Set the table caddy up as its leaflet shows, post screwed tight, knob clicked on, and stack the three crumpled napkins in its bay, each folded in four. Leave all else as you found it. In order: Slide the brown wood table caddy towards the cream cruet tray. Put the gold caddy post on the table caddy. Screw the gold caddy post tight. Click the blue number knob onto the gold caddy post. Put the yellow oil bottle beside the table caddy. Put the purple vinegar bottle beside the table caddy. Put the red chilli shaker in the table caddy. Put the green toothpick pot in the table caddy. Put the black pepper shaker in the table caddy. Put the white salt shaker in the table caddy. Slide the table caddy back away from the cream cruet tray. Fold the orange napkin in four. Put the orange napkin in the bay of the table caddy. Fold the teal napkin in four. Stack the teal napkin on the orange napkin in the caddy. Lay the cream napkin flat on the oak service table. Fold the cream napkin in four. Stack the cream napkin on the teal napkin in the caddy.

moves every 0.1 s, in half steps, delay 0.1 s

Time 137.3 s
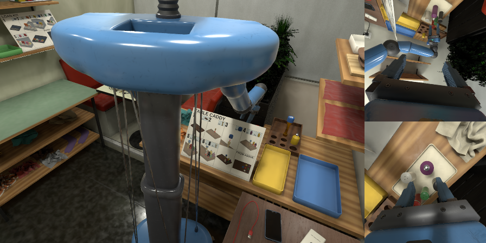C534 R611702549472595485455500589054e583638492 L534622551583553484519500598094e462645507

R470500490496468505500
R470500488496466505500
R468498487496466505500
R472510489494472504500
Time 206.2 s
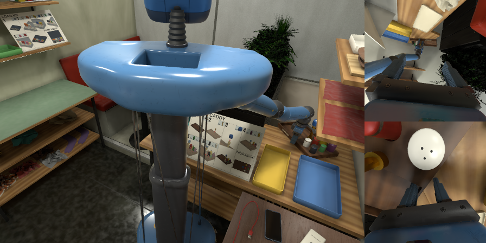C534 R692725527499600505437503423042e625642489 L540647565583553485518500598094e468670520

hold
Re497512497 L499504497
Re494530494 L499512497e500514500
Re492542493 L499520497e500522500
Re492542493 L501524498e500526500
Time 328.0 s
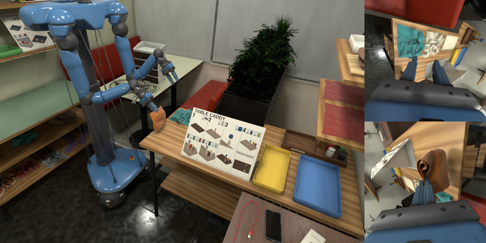C534 R464692558567565463443576531003e348673564 L494664618554579470569438462040e406672653

R507420441501522503500
R508424437501522503500
R508428431503526503500
R505434423503528503500
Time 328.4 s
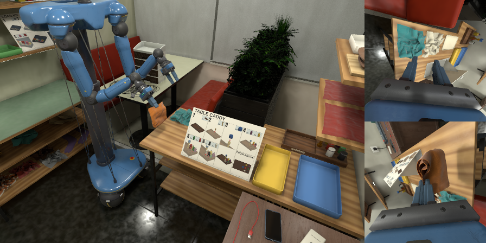C534 R466674544558566454448575542003e362671565 L494664618554579470569438462040e406672653

R498440419501528503500
R492446417499528502500
R486450415502526501500
R481452413502526501500
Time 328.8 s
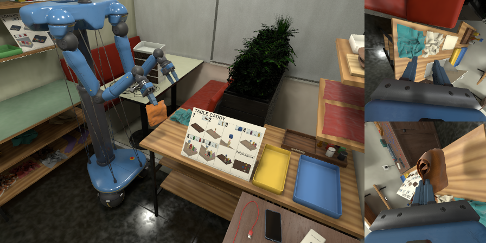C534 R466663528548568444456573552003e372668562 L494664618554579470569438462040e406672653

R477456412502526501500
R474460413502526501500
R472462413502526501500
R471462412499526502500
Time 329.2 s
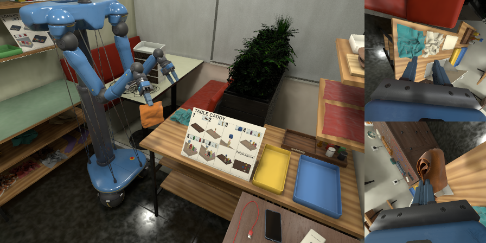C534 R461653509536569438467572561003e380664556 L494664618554579470569438462040e406672653

R466464413499526502500
R464466414502526501500
R462468413502524501500
R461470415504522501500
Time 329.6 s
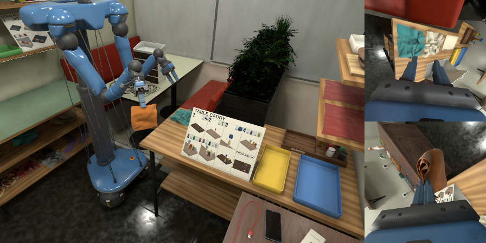C534 R454645489522570432478571567003e387660548 L494664618554579470569438462040e406672653

R459472414504520501500
R459470416504516499500
R456472418504514499500
R452472418504514499500
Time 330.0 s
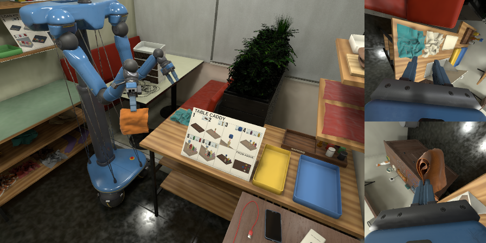C534 R445639470512573432488569572003e390654536 L494664618554579470569438462040e406672653

R451474420504514499500
R448476421504514499500
R446476423504514499500
R443476424504514499500
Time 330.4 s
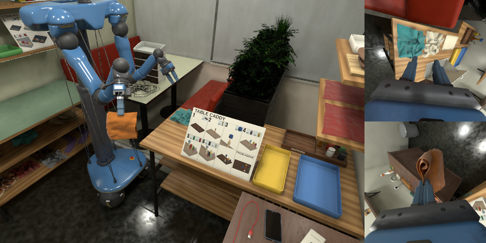C534 R434634452505575434496566575003e390649524 L494664618554579470569438462040e406672653

R443480426504512499500
R441482425504512501500
R438480426504514501500
R436482428504514499500
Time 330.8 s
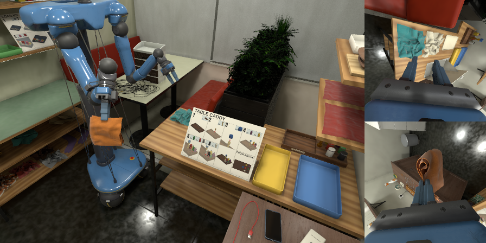C534 R422629435498577437504563577003e387642512 L494664618554579470569438462040e406672653

R435484430504512499500
R433486431504512499500
R432488433504512499500
R430490432504512499500
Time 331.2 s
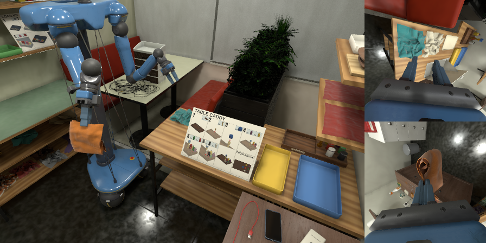C534 R406626417491580441512560579003e380634499 L494664618554579470569438462040e406672653

R429490434504512499500
R434492440503512499500
R458494463500508500500
hold
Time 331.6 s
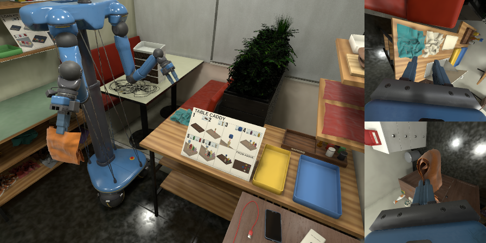C534 R392624404487582444519557580003e374628492 L494664617554579470569438462040e406672653

hold
hold
R501500503
hold
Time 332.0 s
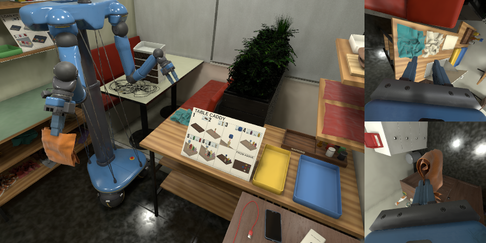C534 R391624403486582444520558579003e374627491 L494664618554579470569438462040e406672653

hold
R500500500
hold
hold
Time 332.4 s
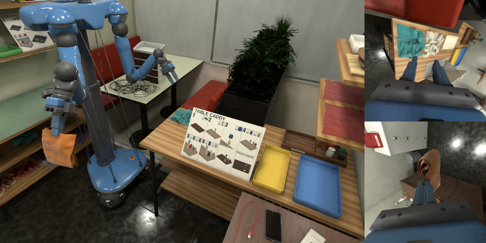C534 R391624403486582444520558579003e374628491 L493664617554579470569438462040e406672653

hold
hold
hold
hold
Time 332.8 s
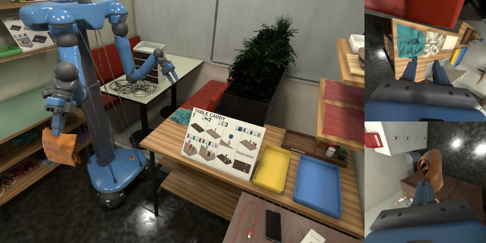C534 R391624403486582444520558579003e374628491 L494664618554579470569438462040e406672653

hold
hold
B500499501
B499497504
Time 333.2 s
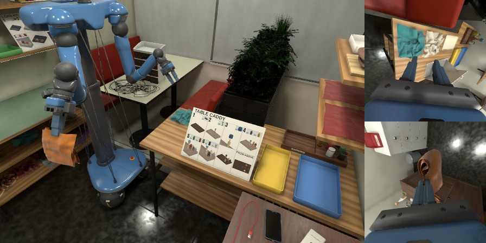C534 R391624403486582444520558579003e374628491 L494664617554579470569438462040e406672653

B499493508
B499489511
B498486514
B497483517
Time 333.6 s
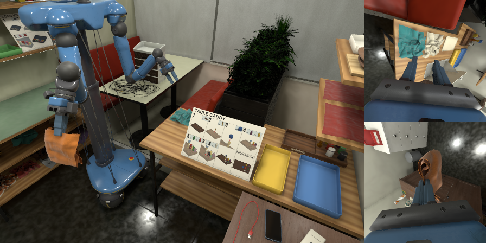C534 R395624402488582443517558580003e376628489 L492664619555579471570438464040e402672652

B497480521
B497477524
B497474526
B496471529
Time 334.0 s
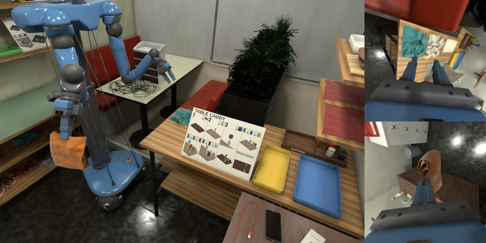C534 R404624397492582443512558581003e379628482 L486664621556579475572438469040e394672647

B496469533
B496466535
B496463537
B495461540
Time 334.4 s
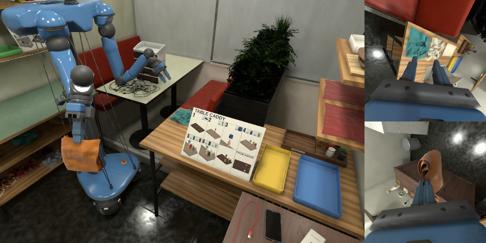C534 R416624393497582442505558581003e383628476 L478664622558579480575438475040e385672642

B495459543
B495457545
B495455547
B495453548
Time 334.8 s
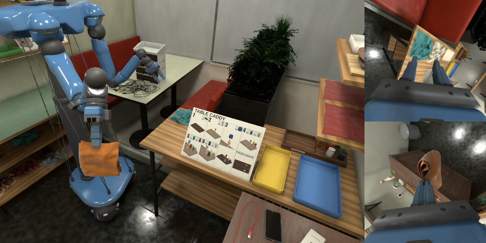C534 R438624388505582442493558581003e394628464 L464664624561579489578438487040e368672628

B495451550
B494450552
B494449553
B494447554
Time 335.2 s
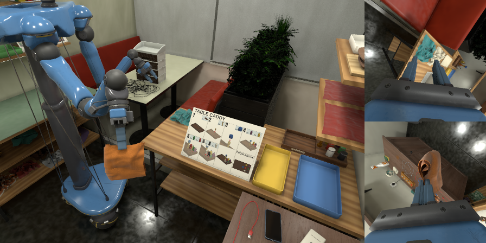C534 R458624386513582444482558580003e403628457 L452664624562579498579438498040e358672616

B495446555
B495446556
B494446556
B494445557
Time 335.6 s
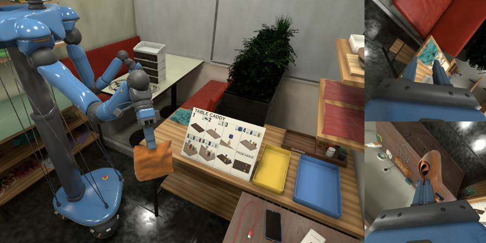C534 R486624388524582447467558575003e421628446 L435664620561579509578438513040e343672592

B494445557
B494445557
R500500500 B494445556
B495445556
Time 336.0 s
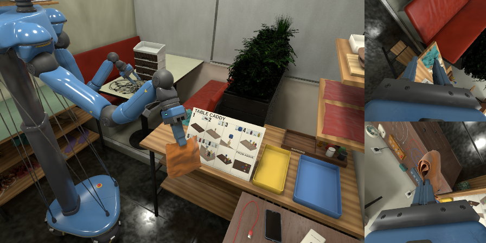C534 R508624394532582452456558569003e433628442 L422664615559579519575438525040e336672576

B495446556
B494447555
B494448554
B494449553
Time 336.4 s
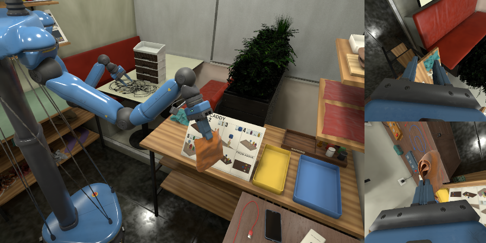C534 R532624404539582458445558560003e449628438 L409664607555579529569438537040e331672554

B495450551
B495451549
B495453548
B495456547
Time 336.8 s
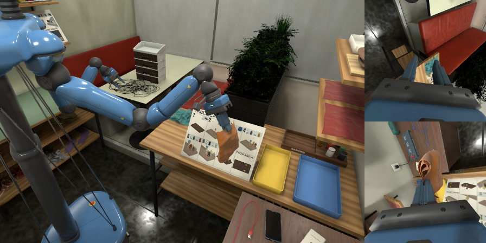C534 R552624417546582465436558551003e465628438 L398664598549579537563438548040e330672533

B495458544
B495459541
B495461539
B495464538
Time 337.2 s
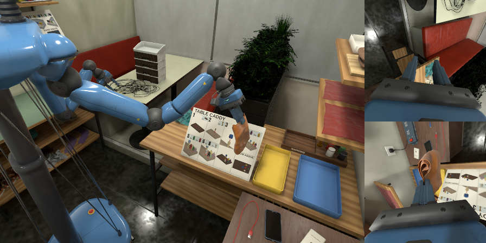C534 R568624431550582471429558541003e478628439 L390664589544579543555438556040e331672515

B496467535
B496470532
B496472528
B497475526
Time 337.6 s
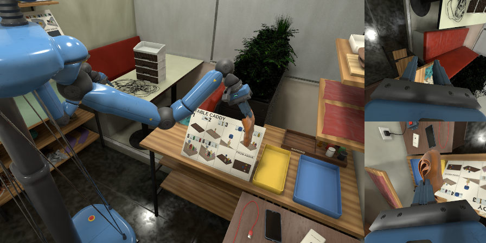C534 R579624444553582478425558532003e490628442 L384664580538579548548438562040e334672498

B497478523
B497481520
B498484516
B498487513
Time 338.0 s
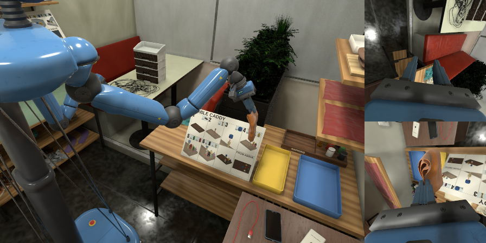C534 R584624452554582481423558528003e495628444 L381664575535579551544438565040e336672492

B498491510
B499494507
B500497503
B501497502
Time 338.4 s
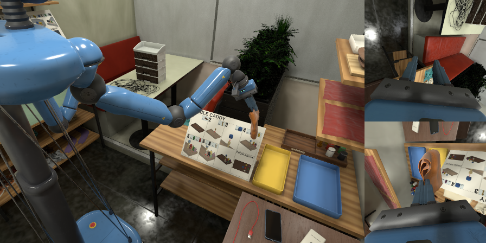C534 R587624456555582483422558525003e497628445 L380664573533579552542438566040e338672488

B504493503
B507485507
R506504500499500502500 B511477510
B514470514
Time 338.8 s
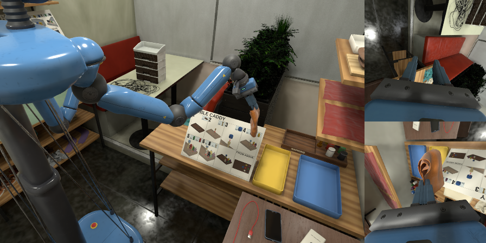C534 R589623458556581483422558524003e501628446 L380664573533579552541438567040e341672487

B518464517
B521458520
B523453522
B525449524
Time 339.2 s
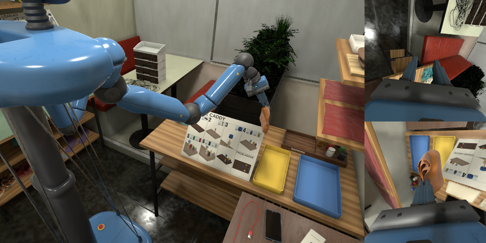C534 R605624467556582486421557520003e517627451 L391664571530579554538438569040e355672484

R500500500 B527446526
B529443527
B531440528
B532439529
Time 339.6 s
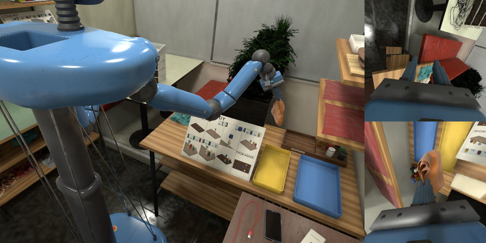C534 R628624484557582490419557514003e542627460 L406664570526579556532438572040e377672480

B532438529
B531439529
B530440529
B529443528
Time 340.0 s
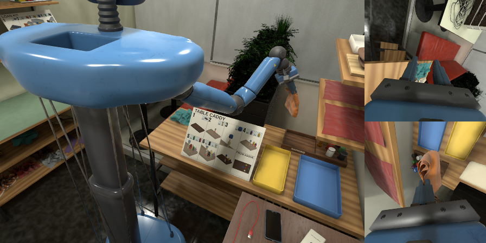C534 R654624505557582495418557507003e569627474 L425664571521579558526438574040e404672479

B527446526
B525449524
B523453522
B521459519
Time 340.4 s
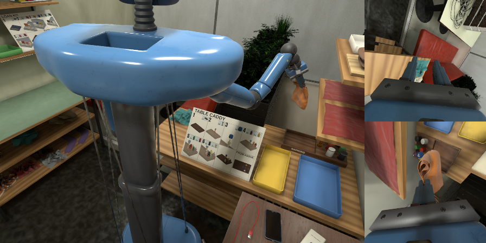C534 R676624528557582501418557499003e597627491 L442664573515579560519438576040e432672479

B518465517
B514471514
B511477511
B507485507
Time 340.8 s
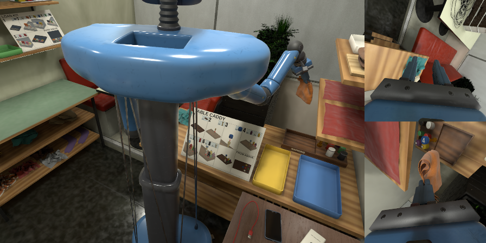C534 R687625540557582503418557495003e607627498 L451664575512579560516439577040e442672480

B504492504
hold
hold
hold
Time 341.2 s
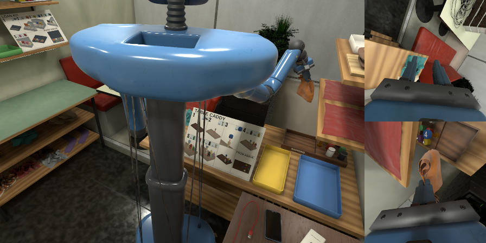C534 R690624544557582504418557494003e610627501 L454664575512579560515438577040e446672481

hold
hold
hold
hold
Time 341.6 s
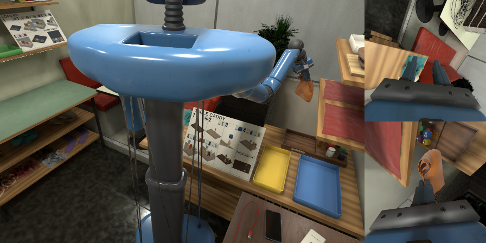C534 R689624544557582504418557494003e610627501 L453664575512579561514438577040e446672481

hold
hold
hold
hold
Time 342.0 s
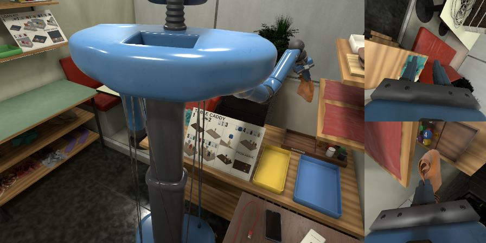C534 R689624544557582504418557494003e611627501 L453664575512579560514438577040e446672481

hold
hold
R500502500 L500500500
R500510500e500512500 L500510500e500512500
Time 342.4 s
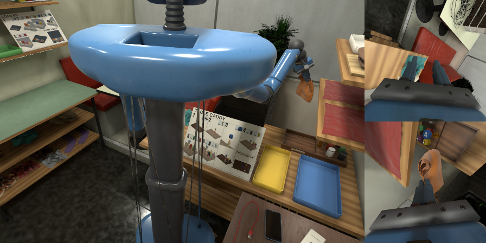C534 R689624544557582504418557494003e610627501 L453664575512579560514438577040e446672481

R498524499e500526500 L498526499e500526500
R498532499e500534500 L498534499e500534500
R500526500e500528500 L500528500e499530502
R502514501 L502514501e499516502
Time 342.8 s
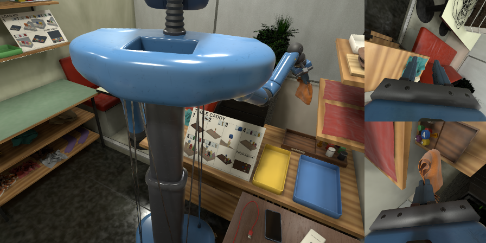C534 R689629544557582504418557494003e610632501 L453669575512579560514438577040e446677481

hold
hold
hold
hold
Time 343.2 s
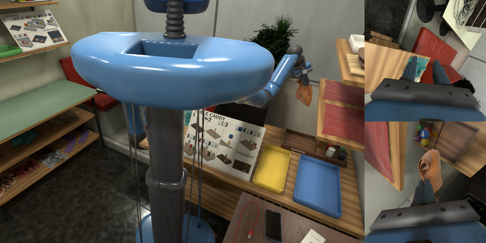C534 R689631544557582504418557494003e611634501 L453671575512579560514438577040e446679481

hold
R499532497499508502500
R500562494501516504500
R502574488500518506500
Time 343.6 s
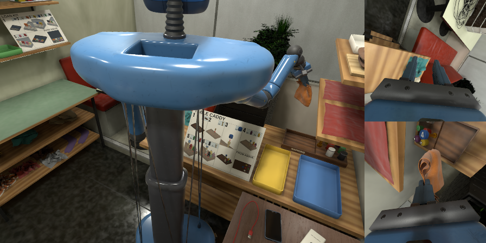C534 R689633544557582503418557496003e610635500 L453671575512579560514438577040e446679481

R503572486500518506500
R504572482500520506500
R504568480501520504500
R505568479503520505500
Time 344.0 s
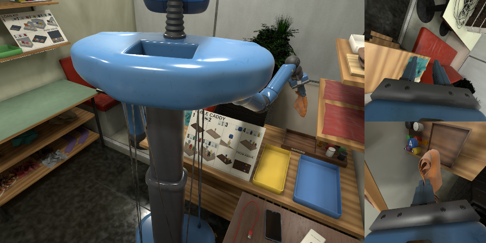C534 R690650541553585494416553509003e608640498 L453671575512579560514438577040e446679481

R508568477503520505500
R513566475501520504500
R520562473499518502500
R525558468499518502500
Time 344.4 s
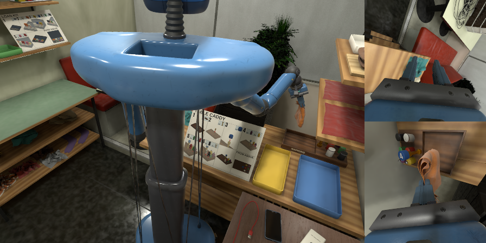C534 R692665536548587487416550522003e607643495 L453671575512579560514438577040e446679481

R531556464501518503500
R533552465502516501500
R533552465502516501500
R534552467502516501500
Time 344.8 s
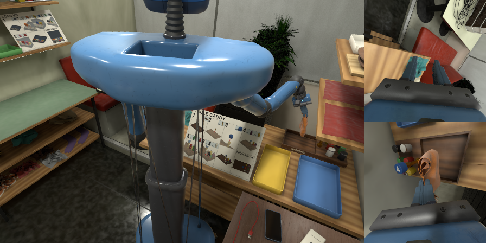C534 R698678529545587481419549533003e610643492 L453671575512579560514438577040e446679481

R536552470502516501500
R537554472501516503500
R535550476501514503500
R520530486
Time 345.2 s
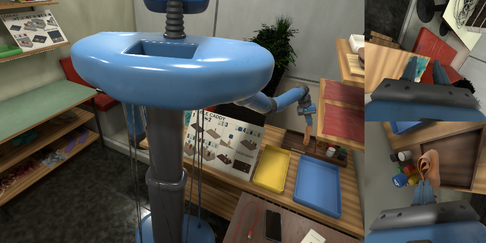C534 R708692521541588476424547545003e619633491 L453671575512579560514438577040e446679481

hold
hold
hold
R500498500
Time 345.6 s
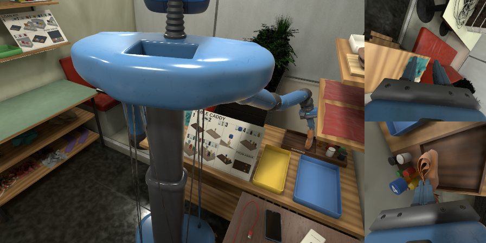C534 R709694520540588476425547546003e619632491 L453671575512579560514438577040e446679481

hold
hold
hold
hold
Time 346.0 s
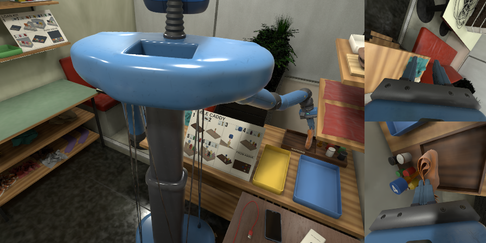C534 R709694520540588476425547546003e619632491 L453671575512579560514438577040e446679481

hold
hold
hold
hold
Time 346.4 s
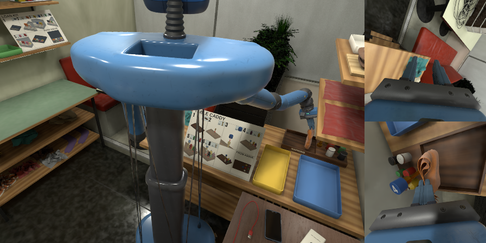C534 R709694520540588476425547546003e619632491 L453671575512579560514438577040e446679481

hold
hold
R511506493496500494500
R518514489493500489500
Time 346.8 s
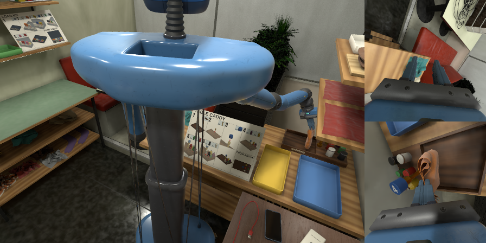C534 R710694520541588475425548546003e619632491 L453671575512579560514438577040e446679481

R510518495494500487500
R497520503495498490500
R486522510
R481518513499498497500
